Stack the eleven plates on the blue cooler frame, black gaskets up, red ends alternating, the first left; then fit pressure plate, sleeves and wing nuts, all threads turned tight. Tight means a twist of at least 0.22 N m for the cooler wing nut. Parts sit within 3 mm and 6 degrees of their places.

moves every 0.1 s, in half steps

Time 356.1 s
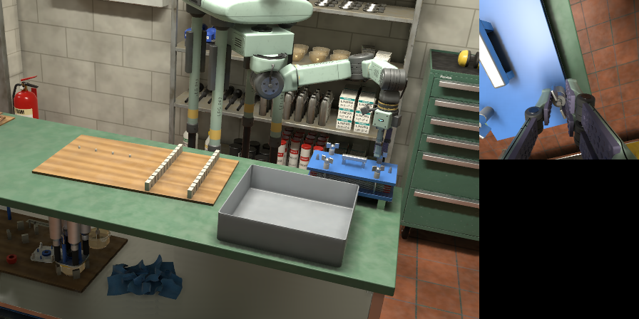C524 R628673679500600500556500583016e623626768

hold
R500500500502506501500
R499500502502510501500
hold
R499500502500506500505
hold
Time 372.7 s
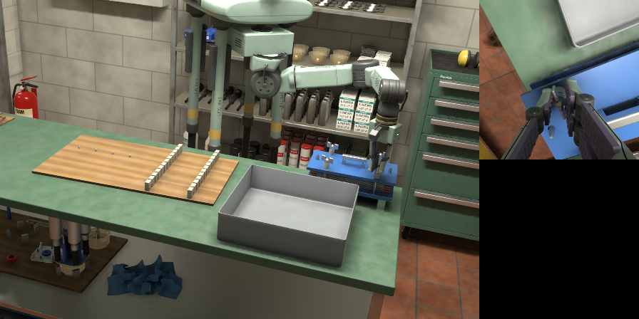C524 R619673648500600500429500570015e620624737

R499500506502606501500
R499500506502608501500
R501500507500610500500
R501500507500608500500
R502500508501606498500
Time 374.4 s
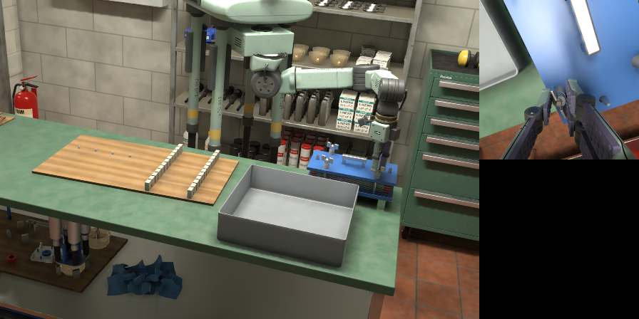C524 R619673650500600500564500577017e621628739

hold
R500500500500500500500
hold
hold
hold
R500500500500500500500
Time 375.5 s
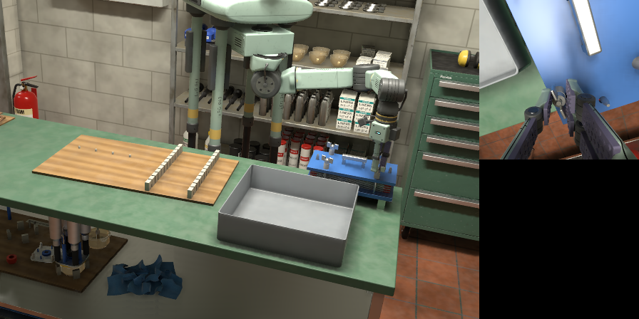C524 R619673650500600500562500578019e621628739

R500500500500510500500
hold
R500500500501504498500
hold
R500498500
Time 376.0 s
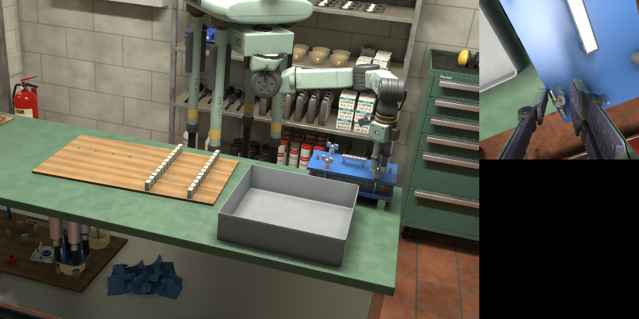C524 R619673650501600500566500575029e621628739

R500490500
R500478500
R500470500e495476497
R500468500502500501540e491462500
R493462510502500501540e492458511
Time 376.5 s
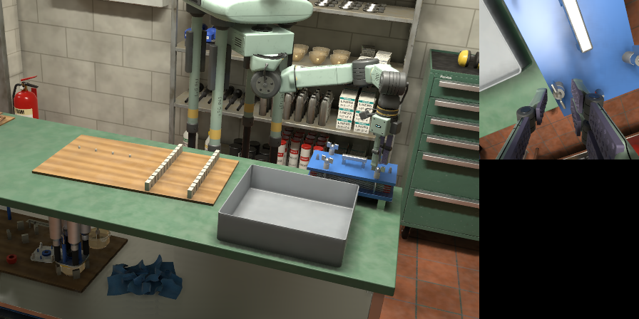C524 R619667650500600501566499575033e620624739

R483454523500500500539e494460520
R472434540e496462534
R460410554
R458408557
R465424549
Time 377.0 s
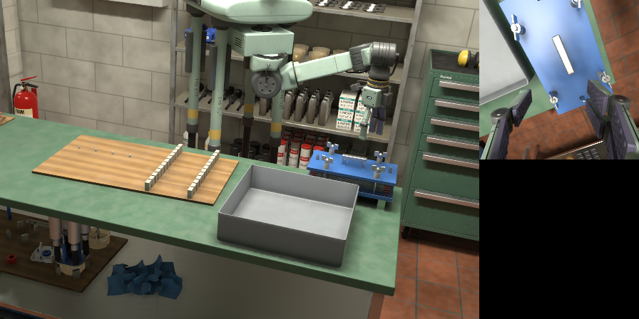C524 R611648662501600500566500575069e619612747

R478456529
R490482510
hold
hold
hold
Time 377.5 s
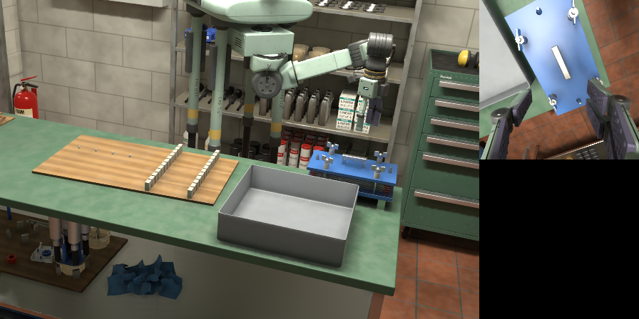C524 R609644664500600500566500575069e618610749

hold
hold
hold
hold
hold
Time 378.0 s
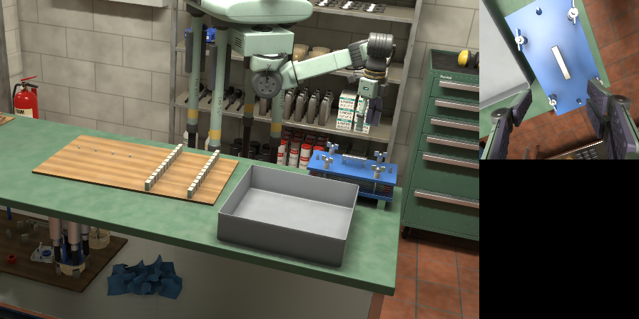C524 R609644664500600500566500575069e618610749

done
